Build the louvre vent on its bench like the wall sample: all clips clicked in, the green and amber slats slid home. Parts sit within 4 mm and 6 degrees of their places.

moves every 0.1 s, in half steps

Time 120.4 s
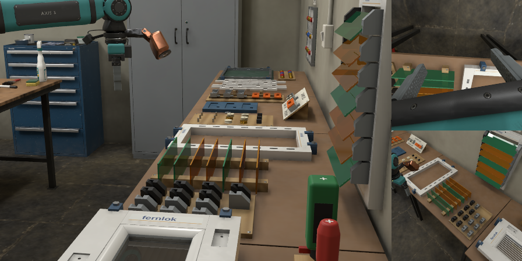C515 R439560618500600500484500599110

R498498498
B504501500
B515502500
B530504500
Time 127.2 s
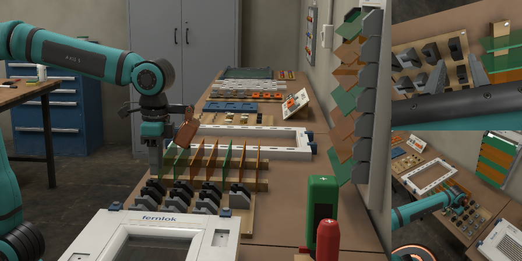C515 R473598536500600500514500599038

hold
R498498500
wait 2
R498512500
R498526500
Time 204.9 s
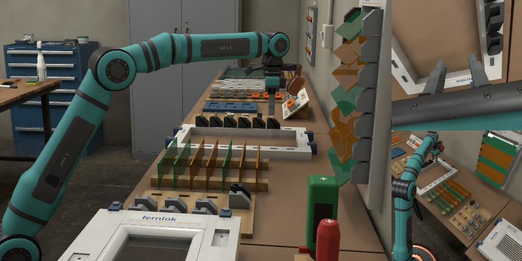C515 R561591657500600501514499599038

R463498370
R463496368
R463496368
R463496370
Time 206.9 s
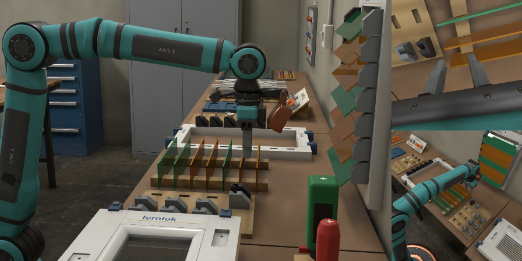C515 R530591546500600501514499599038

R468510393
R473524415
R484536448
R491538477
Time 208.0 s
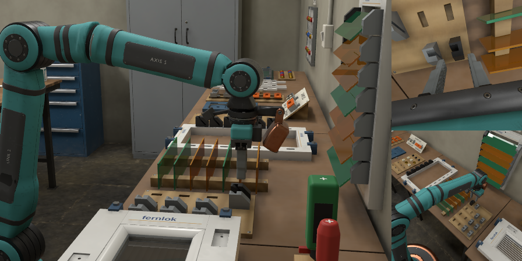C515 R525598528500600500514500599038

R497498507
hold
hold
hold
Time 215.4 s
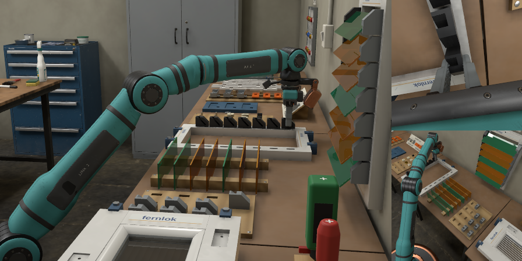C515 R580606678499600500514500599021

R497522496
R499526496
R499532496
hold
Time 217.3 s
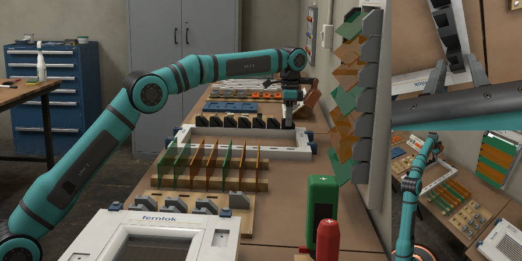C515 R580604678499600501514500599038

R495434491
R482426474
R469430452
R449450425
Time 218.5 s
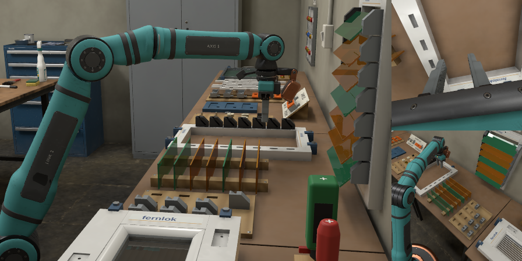C515 R552591635499600501514499599038

R425496390
R427498389
R427496387
R427498387
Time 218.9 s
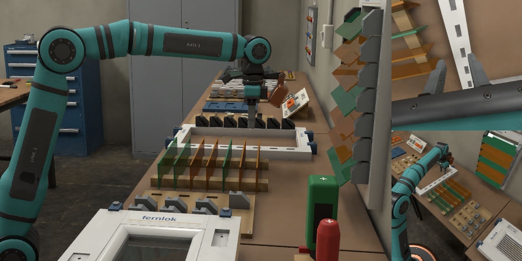C515 R539591615499600500514500599038

R425496390
R425498390
R425496390
R425496390
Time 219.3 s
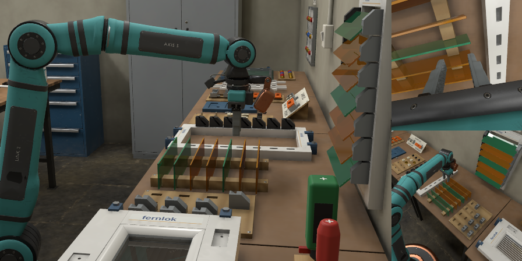C515 R527591598499600501514500599038

R426496392
R426498392
R425498390
R427498389
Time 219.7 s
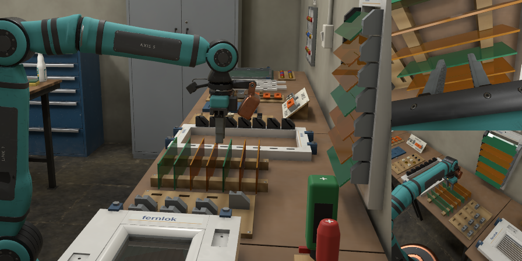C515 R513591576499600501514499599038

R425496390
R426496392
R426498392498498498500
R426498392
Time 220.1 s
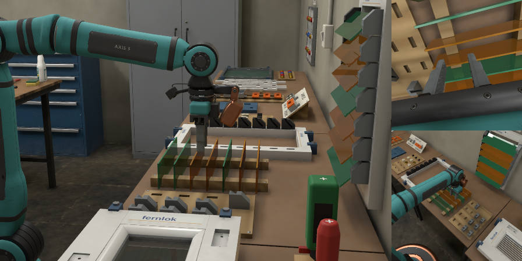C515 R500591557500600501514499599038

R426498389
R426496389
R426498389
R427496391
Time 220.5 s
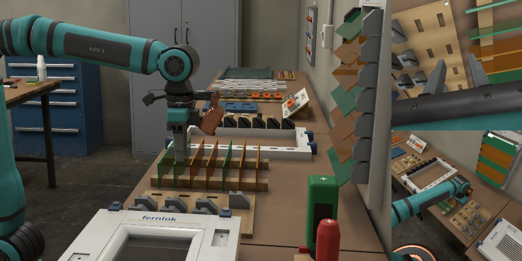C515 R487591537500600500514500599038

R427498391
R427496391
R429500395
R439512409
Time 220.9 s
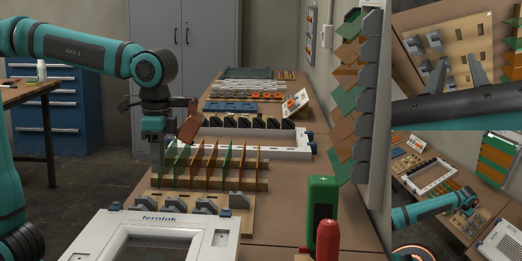C515 R475591518500600500514499599038

R452526428
R470534456
R485534478
R493524495
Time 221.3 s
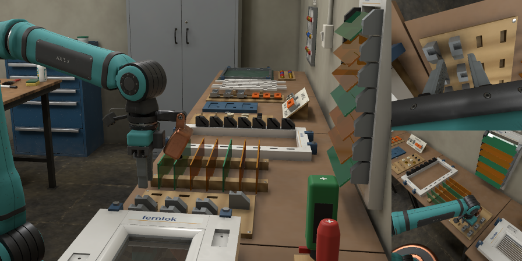C515 R469597510500600500514500599038

hold
R498500500
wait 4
R499498504
hold
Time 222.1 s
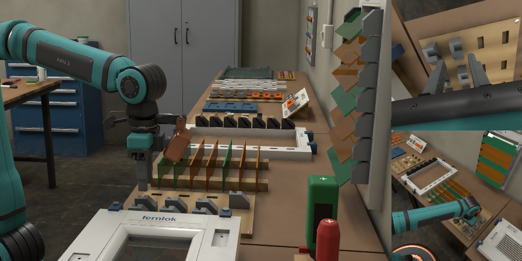C515 R469598510500600500514500599038

hold
hold
R498512502
R498528502
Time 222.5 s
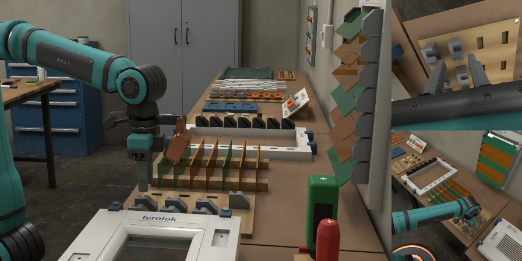C515 R470599511500600500514500599038

R498546502
R498554500
R498550500500502500500
R496540501
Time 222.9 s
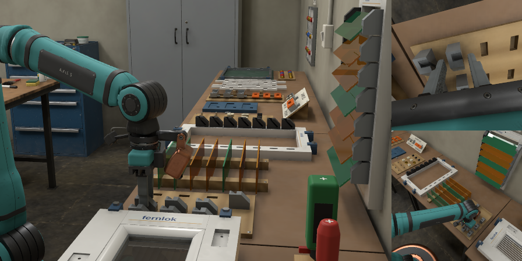C515 R470608511500600500514500599038

R498522502
R498510502
hold
R498498500500500500462
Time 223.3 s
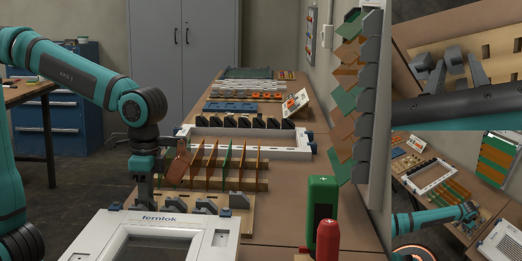C515 R470611511500600500514500599037

hold
hold
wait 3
R498496502
R498488502
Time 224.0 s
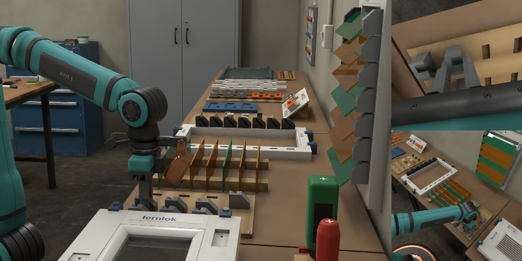C515 R469611511500600500514500599021

R498476500
R498454500
R498432502
R499406508
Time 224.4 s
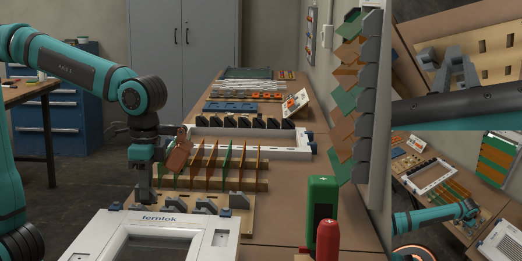C515 R470602511500600500514500599021

R501394520
R507404548
R513428579
R521460606
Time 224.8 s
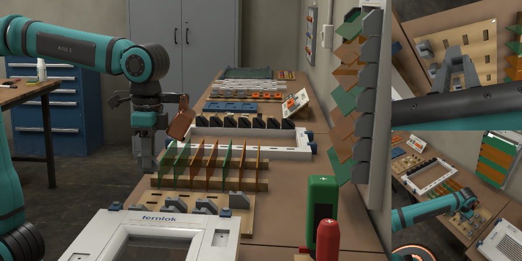C515 R471587520500600499514501599021

R524482622
R525494628
R525498630
R525500632
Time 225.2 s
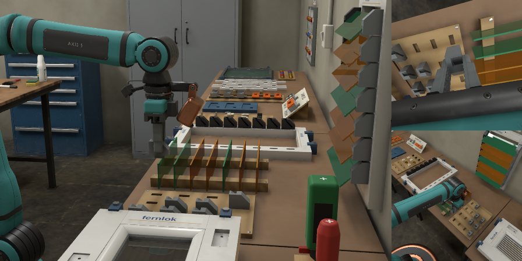C515 R476586542499600499514501599021

R525502632
R525500632
R525500632
R525500632
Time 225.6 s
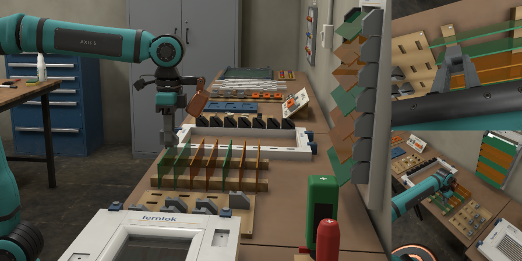C515 R480586562499600499514501599021

R525500632
R527500629
R527500630
R527500631
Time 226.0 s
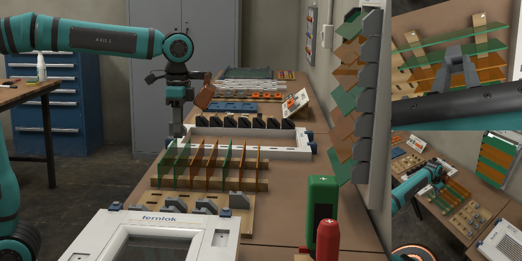C515 R485586585500600499514501599021

R525500632
R525498632
R525502630
R526510626
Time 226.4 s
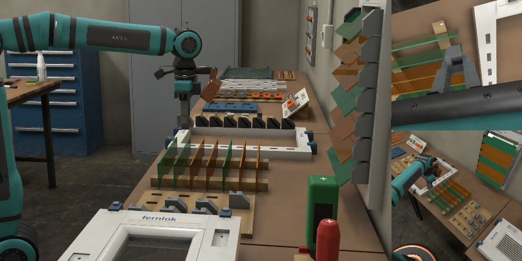C515 R490586611500600499514501599021

R523524618
R519546592
R511566563
R507568531
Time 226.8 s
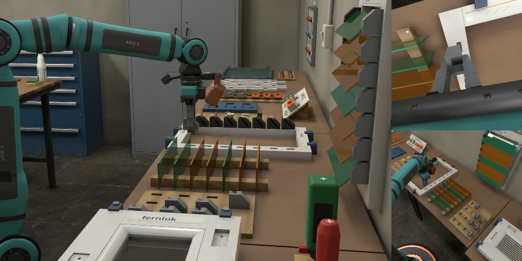C515 R494594627499600499514501599021

R502554512
R500528502
R498512498
hold
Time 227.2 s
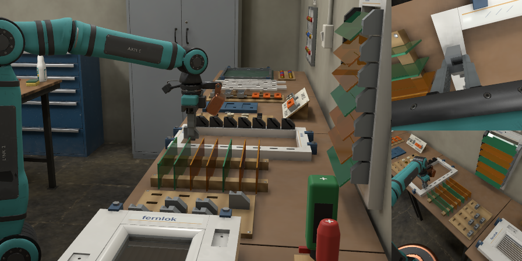C515 R494600628500600500514500599021

R498498498
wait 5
R499498496
hold
hold
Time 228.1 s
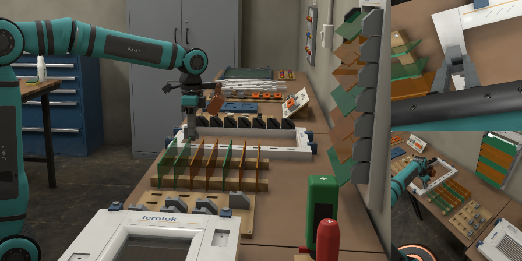C515 R494600627500600500514500599021

hold
R498508498
R498518498
R498524498
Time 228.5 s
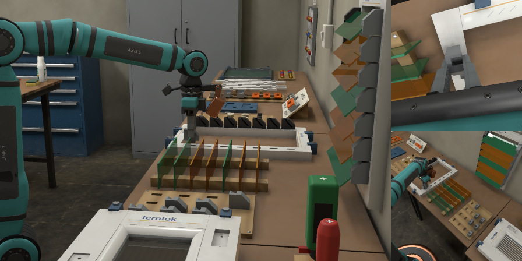C515 R494602627500600500514500599021

R498522498
R498520498
R498520498
R498526498
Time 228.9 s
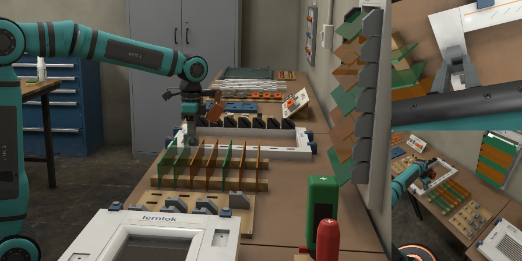C515 R494606627500600500514500599021

R498524498
R498528498
R498532498
R498532498
